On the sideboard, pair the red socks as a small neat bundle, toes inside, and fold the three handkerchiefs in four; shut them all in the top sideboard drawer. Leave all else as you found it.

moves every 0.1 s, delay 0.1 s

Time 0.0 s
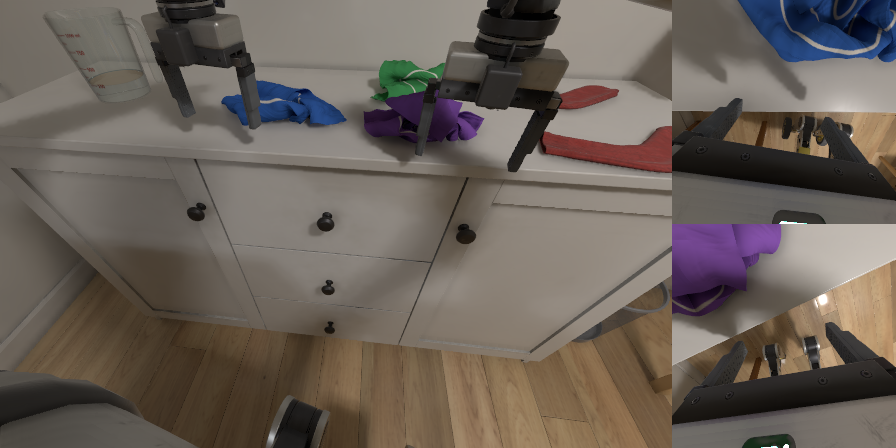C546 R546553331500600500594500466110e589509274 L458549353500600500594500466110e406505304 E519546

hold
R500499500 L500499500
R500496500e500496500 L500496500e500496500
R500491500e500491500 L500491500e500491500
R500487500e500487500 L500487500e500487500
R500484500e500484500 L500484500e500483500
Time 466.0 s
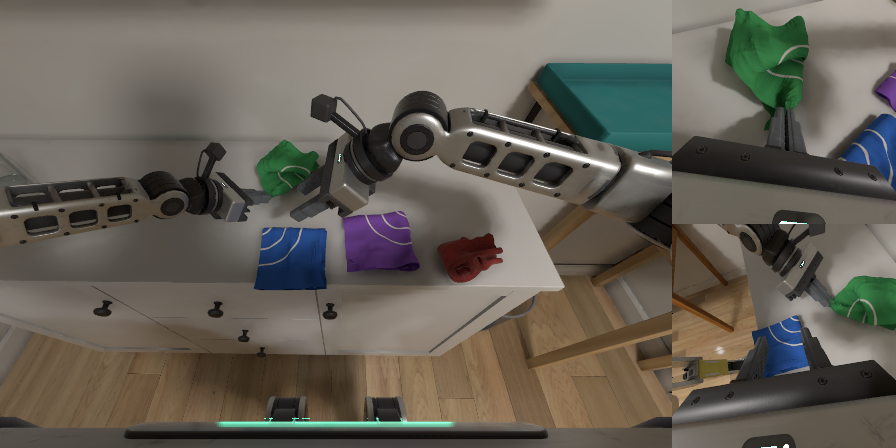C554 R486586322430571508512501599046e593554292 L463619354556563553569500428002e389549278 E500554

hold
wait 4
L498493500498503502500
L495486500497505504500
L493481500496506505500
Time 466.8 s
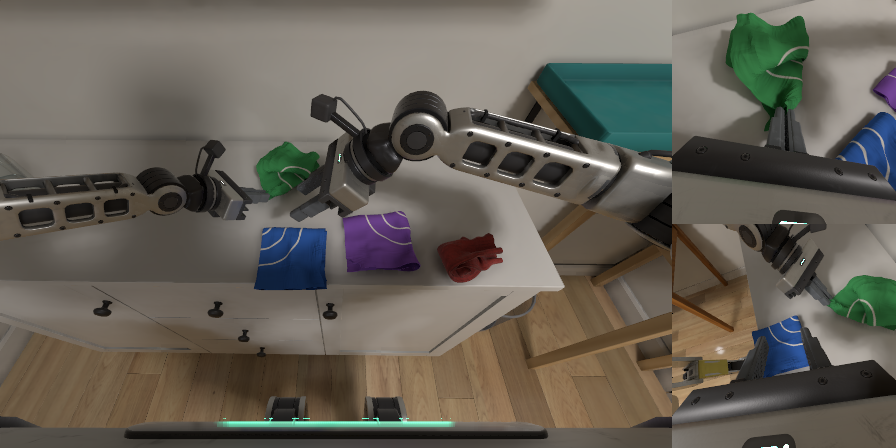C554 R486586322430571508512501599046e593554292 L462617354556565551567500426002e389547279 E500554

L493482499496506505500
L494481499496506505500
L495482499496506504500
L494482499496506504500
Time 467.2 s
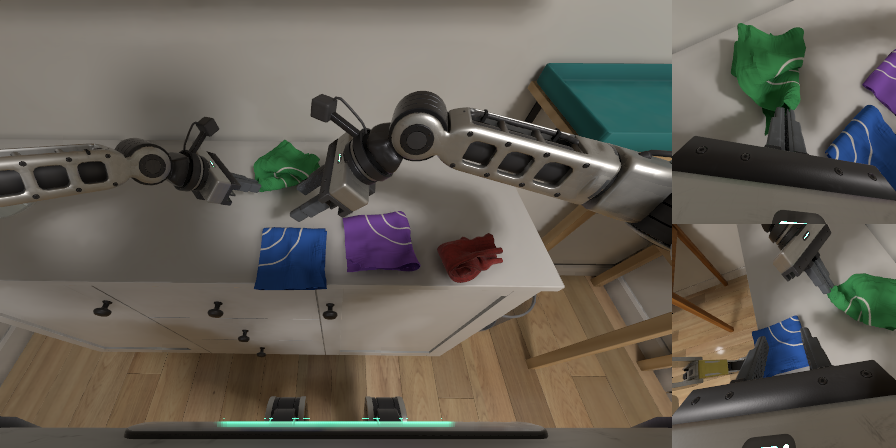C554 R486586322430571508512501599046e593554292 L459609354555572542561501420002e388540280 E500554

L492481500497506505500e499487502
L490477498500507508500
L488473495503509511500
L486471494505509513500
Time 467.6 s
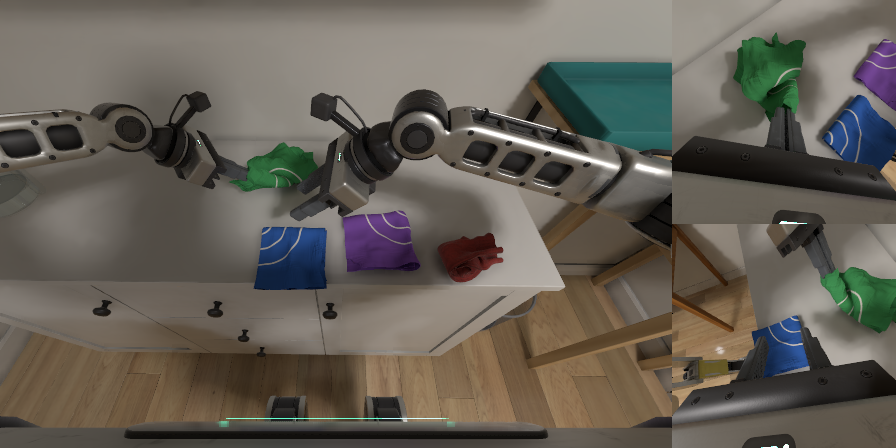C554 R486586322430571508512501599046e592554292 L455600353551578536552505415002e387534279 E500554

L486470495505509513500
L486470495504510513500
L486470494504510513500
L486470494505509512500
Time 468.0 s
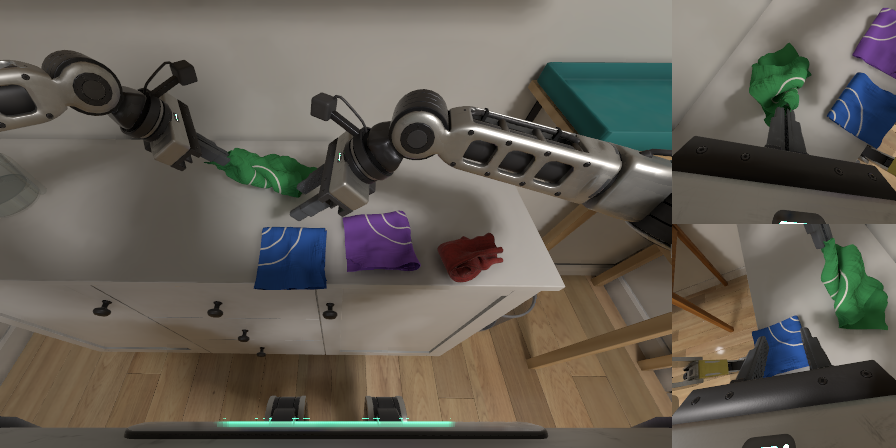C554 R486586322430570508512501599046e593554292 L449587351541585535537520409002e384527276 E500554

L486470495505509512500
L486470495505510513500e497484493
L487470494505509513500
L489471492505505510500
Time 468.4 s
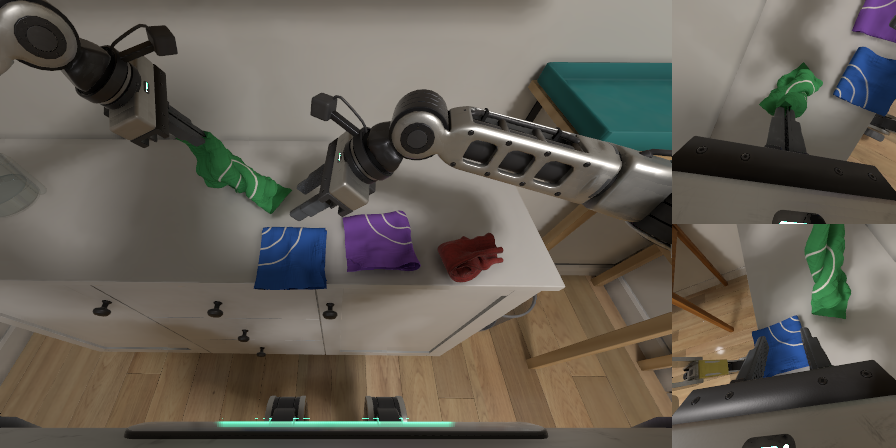C554 R486586322430571508512501599046e593554292 L443574348529588537519532407002e382521272 E500554

L492472490505502507500
L493472489506501506500
L494472488506500506500
L493472488506500506500
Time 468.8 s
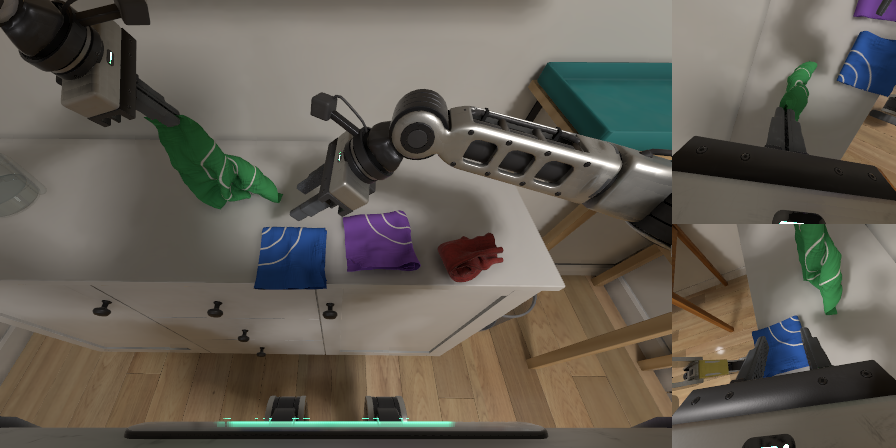C554 R486586322430570508512501599046e593554292 L439561344521588543512542410002e380518268 E500554

L493473489506501506500
L493473489507501506500
L493472488506500506500
L493471488506500506500
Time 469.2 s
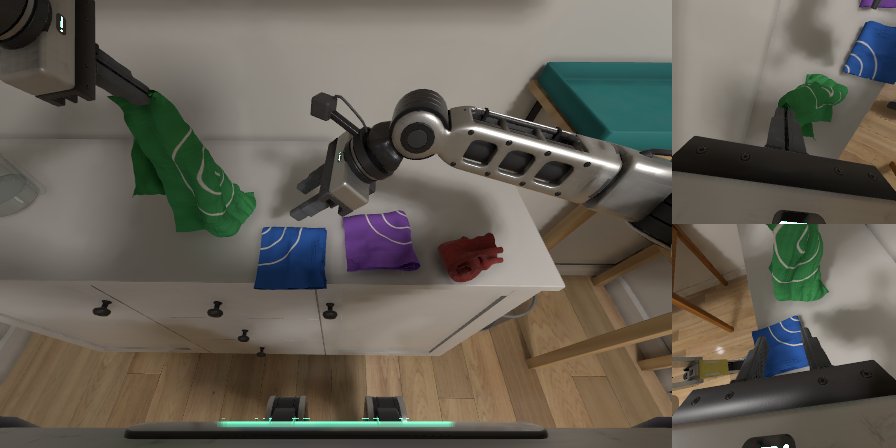C554 R486586322430571508512501599046e593554292 L436550339514584552507551414002e377516262 E500554

L494472489506500506500
L493473489506500506500
L493472489506501506500e498492490
L493472489507501506500
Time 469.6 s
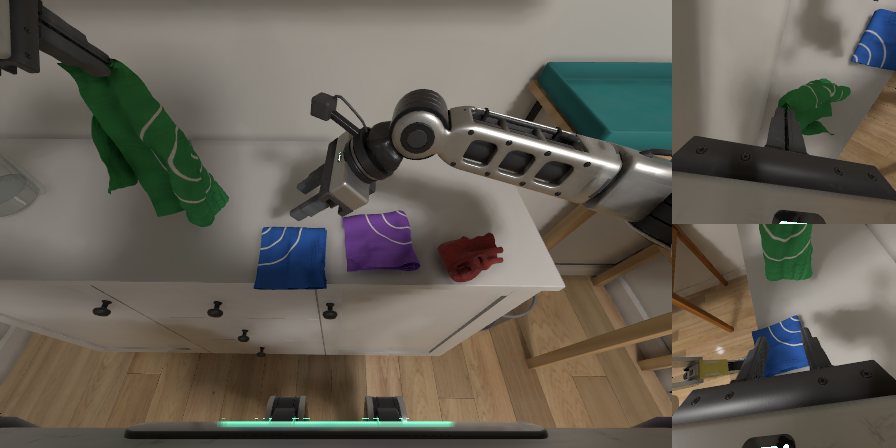C554 R486586322430571508512501599046e593554292 L433537334506580559502559419002e376514258 E500554

L494474489506500505500
L496484493503500503500
hold
hold
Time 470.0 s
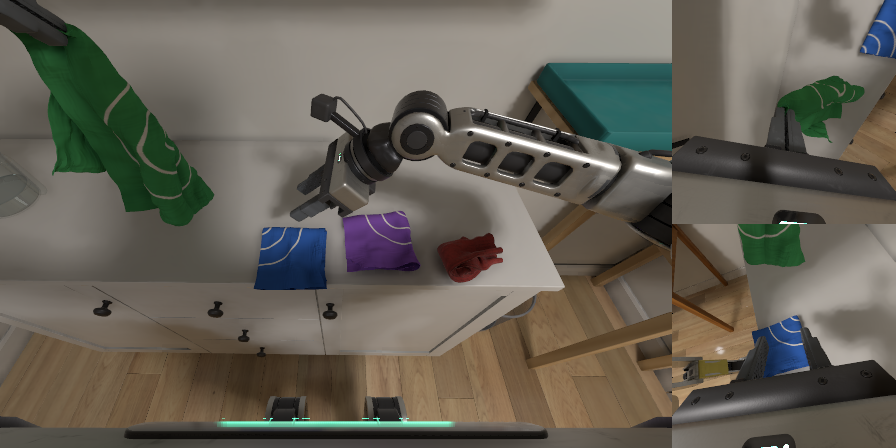C554 R486586322430571508512501599046e593554292 L431529330502577564498564423002e375513255 E500554

hold
L500500500501500500500
hold
hold
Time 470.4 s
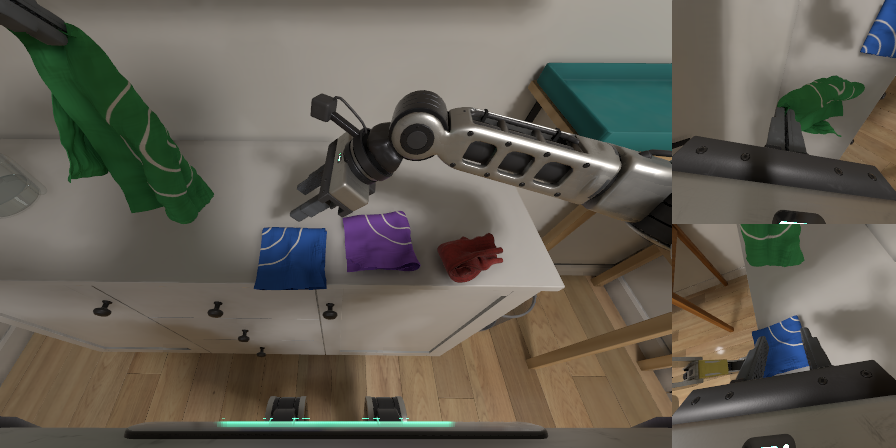C554 R486586322430571508512501599046e593554292 L431529330502576565498565424002e375513255 E500554

hold
hold
hold
hold
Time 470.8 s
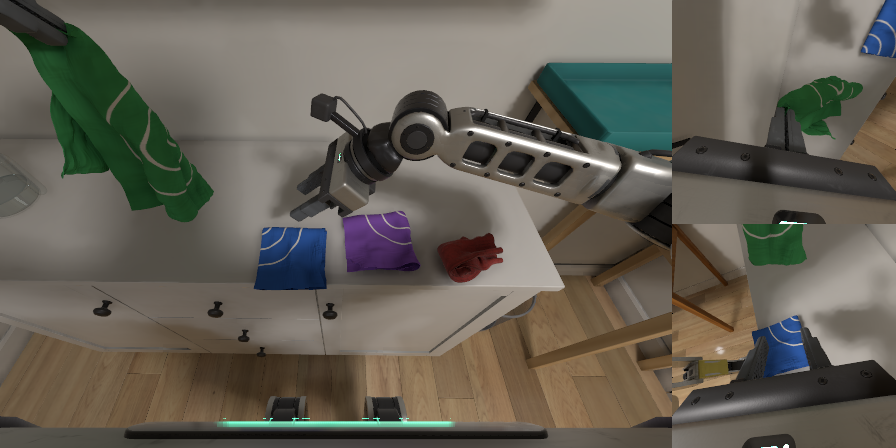C554 R486586322430571508512501599046e593554292 L431529330502576565498565424002e375513255 E500554

hold
hold
hold
hold
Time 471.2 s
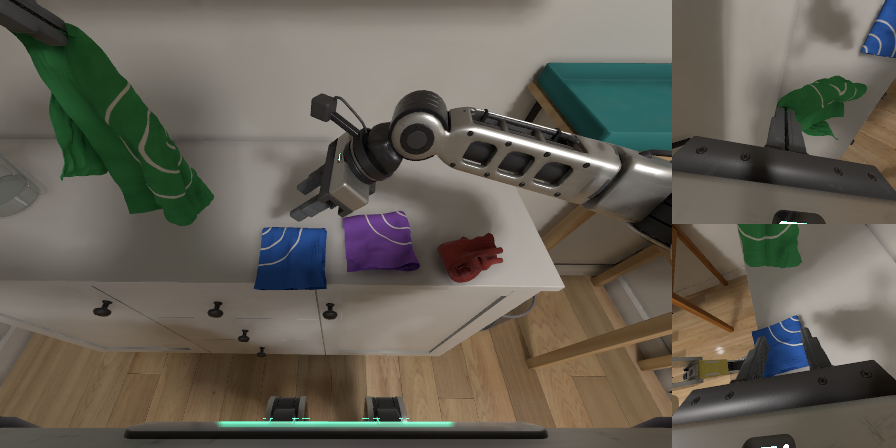C554 R486586322430571508512501599046e593554292 L431529330502576565498565424002e375513255 E500554

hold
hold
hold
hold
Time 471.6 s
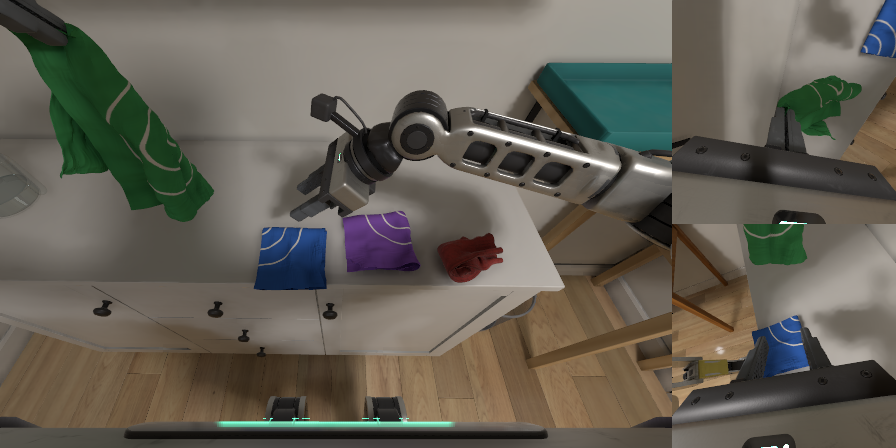C554 R486586322430571508512501599046e593554292 L431529330502576565498565424002e375513255 E500554

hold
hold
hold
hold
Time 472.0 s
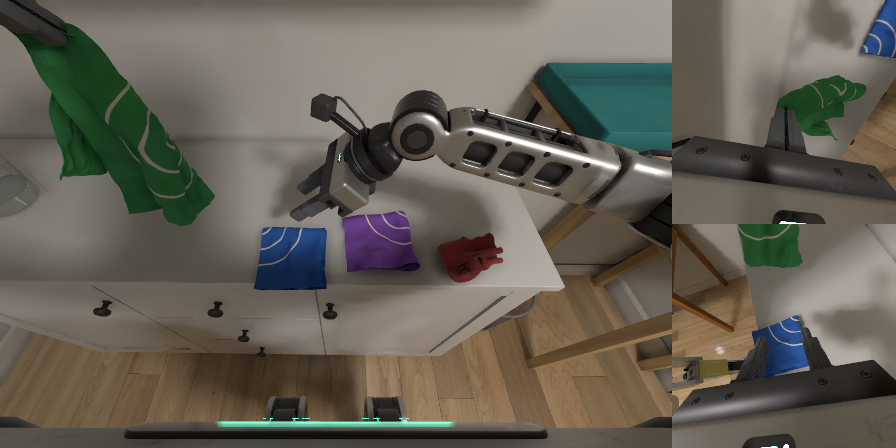C554 R486586322430571508512501599046e593554292 L431529330502576565498565424002e375513255 E500554

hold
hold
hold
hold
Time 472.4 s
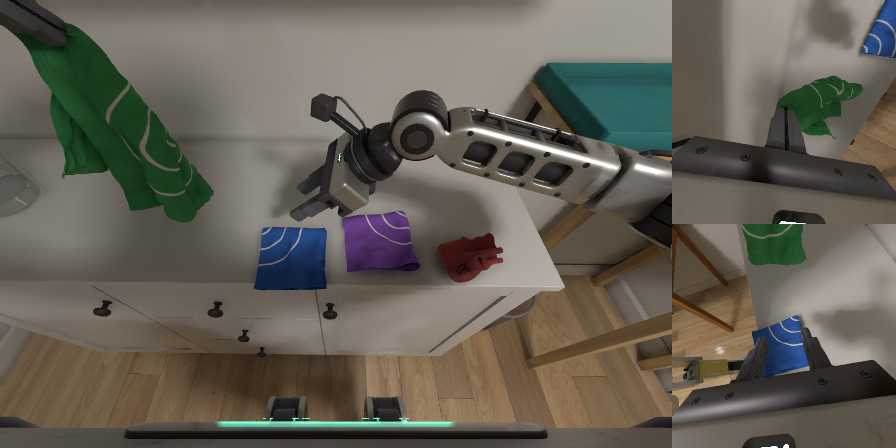C554 R486586322430571508512501599046e593554292 L431529330502576565498565424002e375513255 E500554

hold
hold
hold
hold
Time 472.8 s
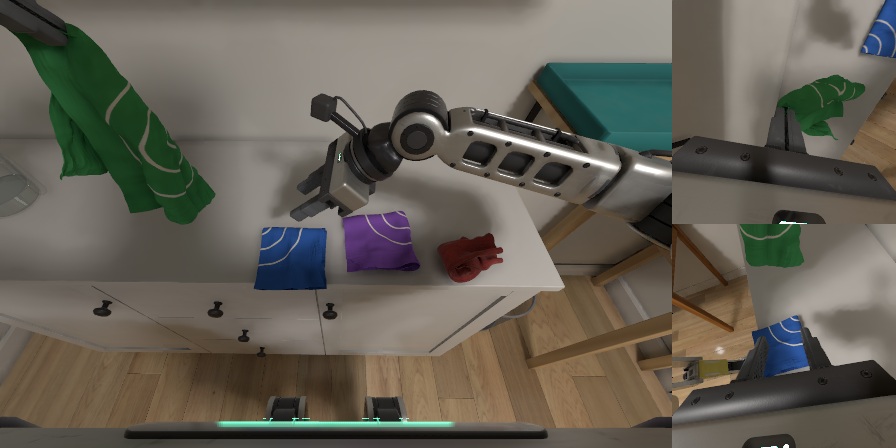C554 R486586322430571508512501599046e593554292 L431529330502576565498565424002e375513255 E500554

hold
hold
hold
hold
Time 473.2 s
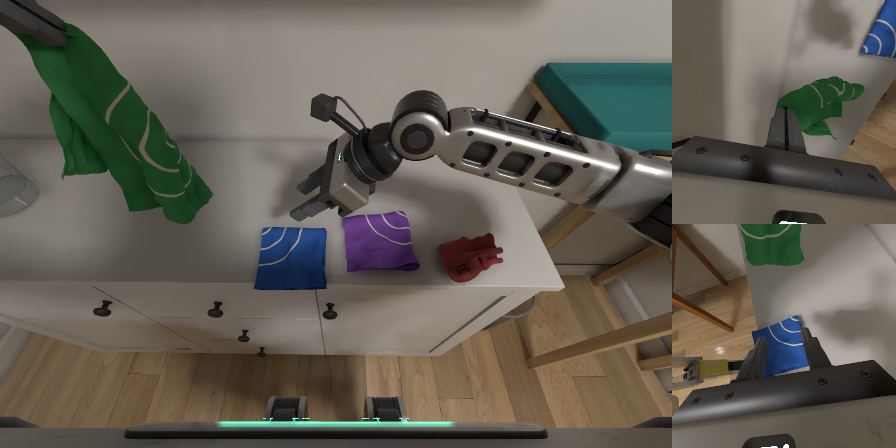C554 R486586322430571508512501599046e593554292 L431529330502576565498565424002e375513255 E500554

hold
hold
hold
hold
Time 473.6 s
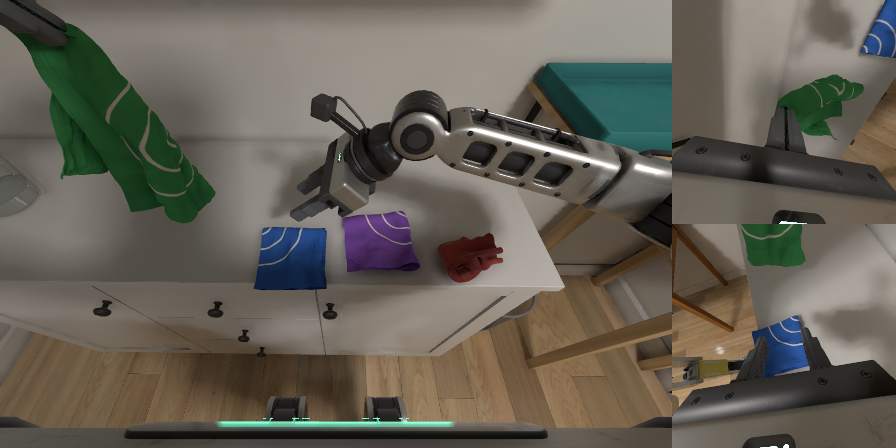C554 R486586322430571508512501599046e593554292 L431529330502576565498565424002e375513255 E500554

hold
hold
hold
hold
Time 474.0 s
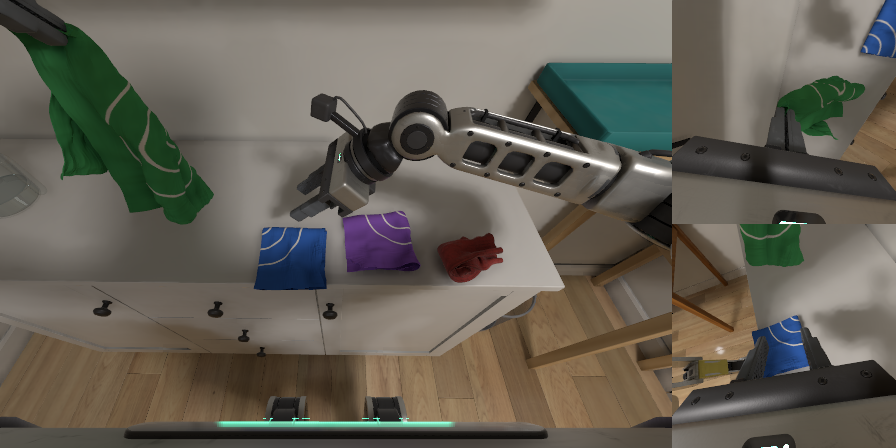C554 R486586322430571508512501599046e593554292 L431529330502576565498565424002e375513255 E500554

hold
R498497498501501503500 L500500501499495499500
R496493495501502505500 L500500502499490498500
R496491495501502506500 L501500502498488498500
R495491495501502507500 L500500501498488498500
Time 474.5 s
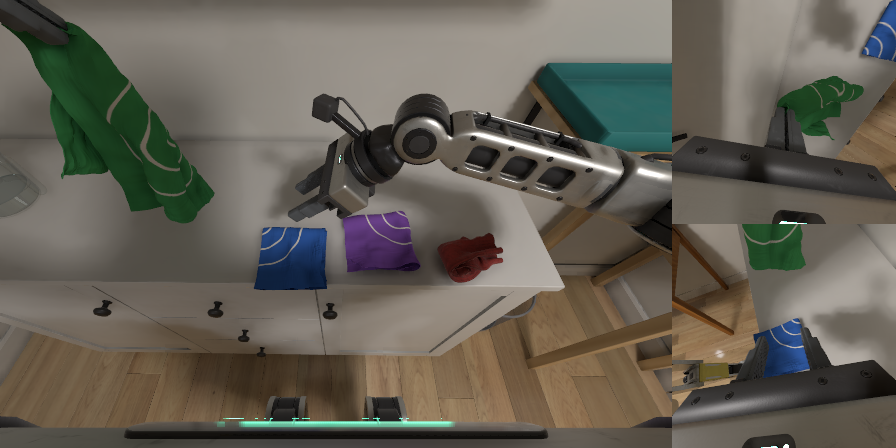C554 R486585321427568510514500599046e593555291 L431529331499577564505564423002e376511257 E500554

R495492496501503507500 L500500502498488497500
R495492495501503507503 L500500502499488497500
R495492495501502506500 L500500502499488497500
R495492495501502506500 L500500501499488498500
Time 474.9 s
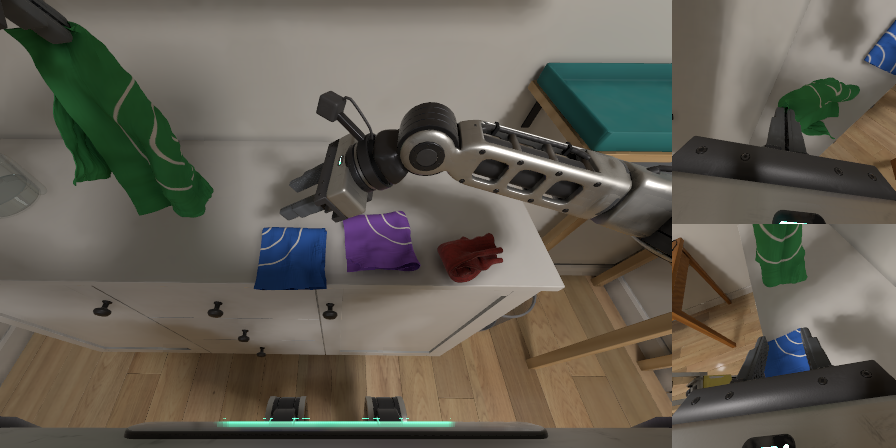C554 R483581319421560514517500598049e595557289 L431529331491579561521561424002e379508261 E500554

R495492496501503507500 L500500501498488498500
R495492495501503507500 L500500502498488497500
R495491495501502507500 L500500502498488497500
R495491495501502507500 L500500502499488497500
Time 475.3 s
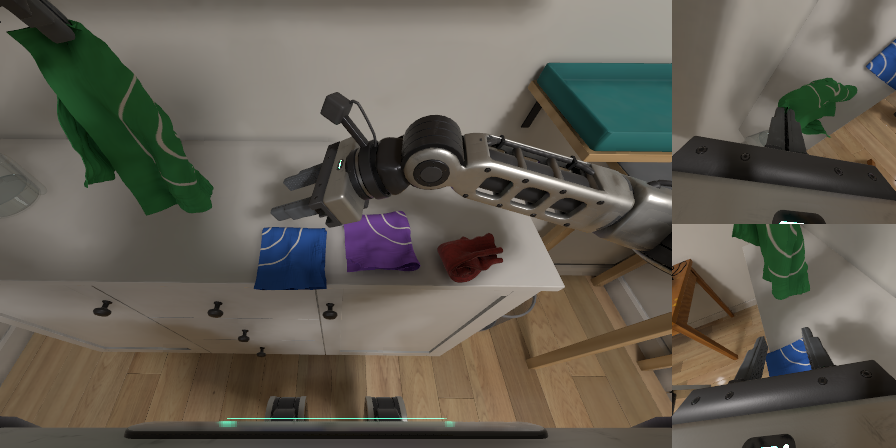C554 R481578317416552518521500598049e596560287 L431529332483581557536559428002e381506265 E500554

R495492496502502506500 L500500502499488498500
R494492495502502506500 L500500501498488498500e507491507
R493492495501503506500 L500500501499488497500
R492493495501503507500 L500499502500488497500
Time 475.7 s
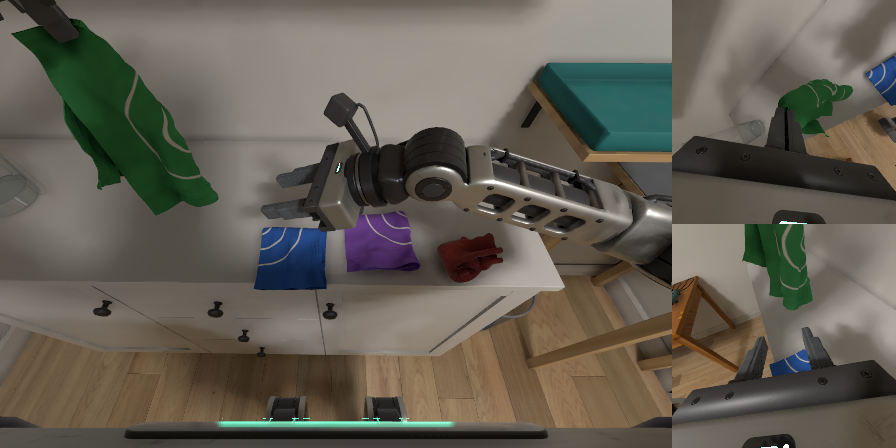C554 R479574315412543521524500597049e596563285 L431529333476583551551555434002e384503269 E500554

R490493496502502507500 L500500502501488497500
R490493496502502506500 L501500502501488497500
R491492495502503506500 L500500501500488496500
R491492495502503507500 L500500501500488496500
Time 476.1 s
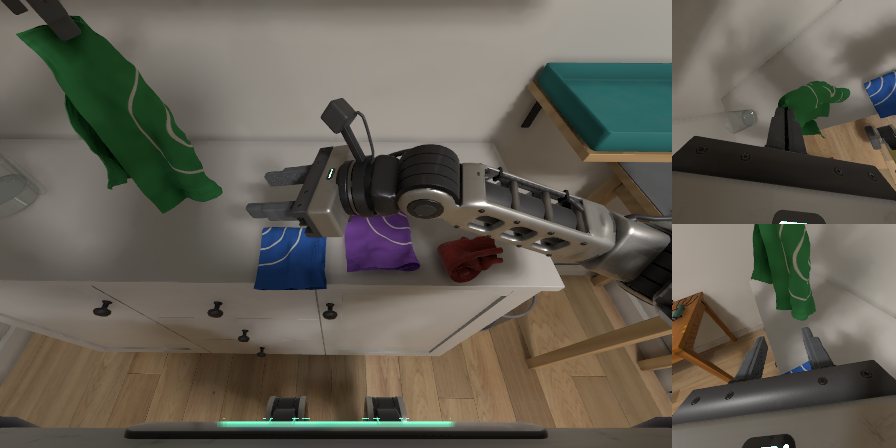C554 R475571313410534526527500596049e593569282 L431529333471584547565553445002e387501272 E500554

R491492496502503507500 L500500502501488497500
R491493496502503506500 L500500502501488497500
R491493496502503506500 L500500502501488497500
R490492496503502506500 L500500502501488497500e506491502
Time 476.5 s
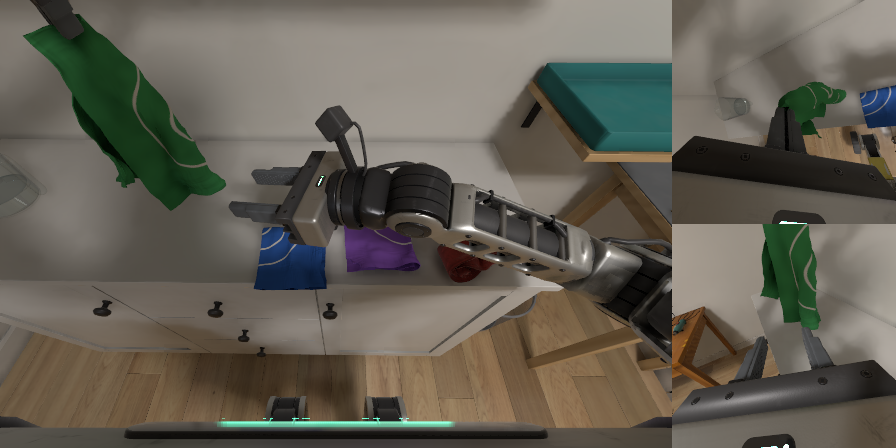C554 R471568311408525531532500595049e589576279 L431529334468585542576550458002e389499274 E500554

R490492495502502507500 L500500502500488497500e507487500
R491492495502503507500 L500499501500488497500
R491493495502503506500 L500500501501488497500e506491501
R492493496502503506500 L500500501501489497500e506489499
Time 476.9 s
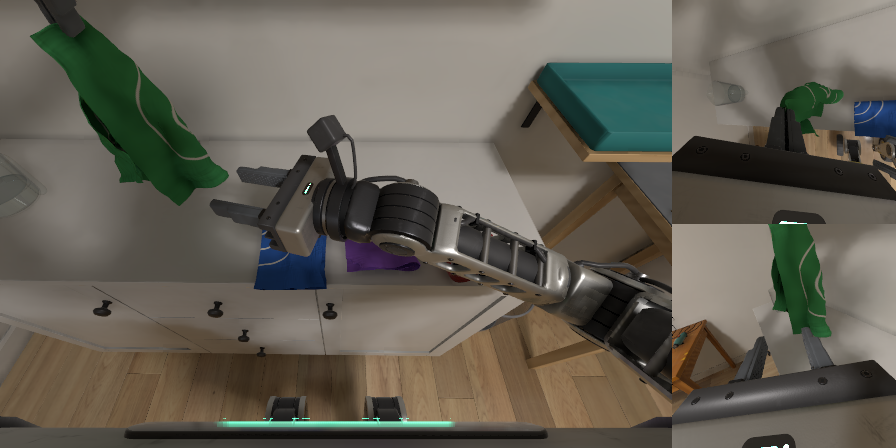C554 R467564309407515535535500594049e583583274 L431529335464586536584546473002e392496276 E500554

R495496498 L500499501500493498500
L501500501500497499500
hold
R500500500 L500500500
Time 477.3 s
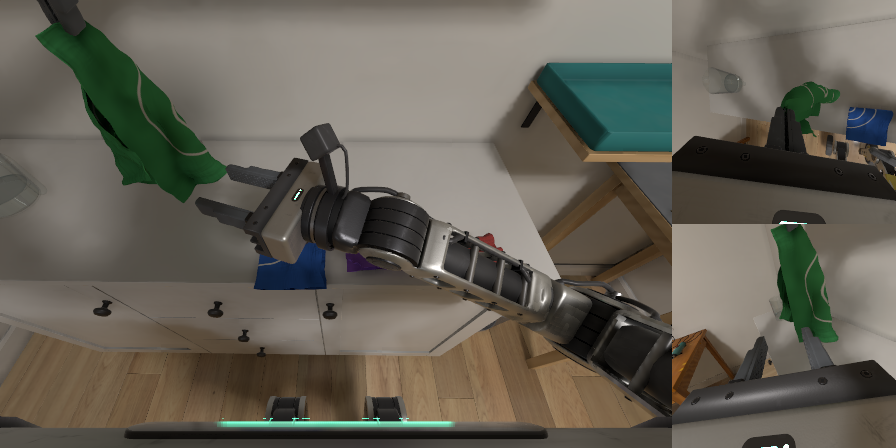C554 R465562308408509538538501593049e579587271 L431529335463587532588544482002e394493276 E500554

hold
hold
hold
hold
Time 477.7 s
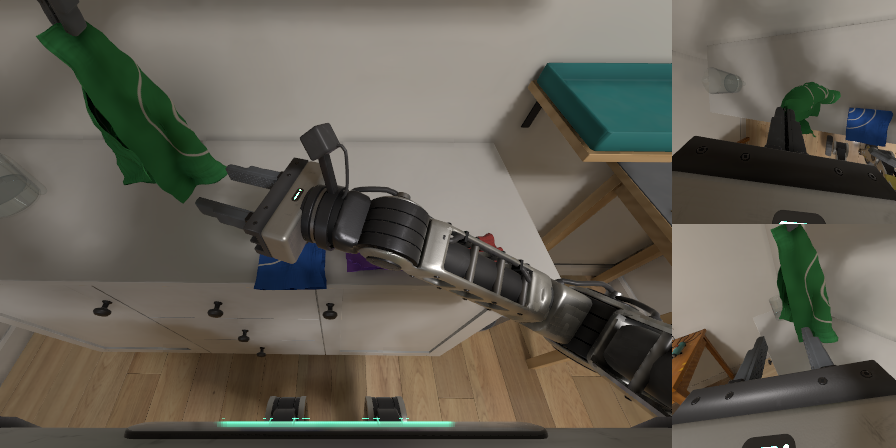C554 R465562308408509538538501593049e579587271 L431529335463587533588544483002e394493276 E500554

hold
hold
hold
hold
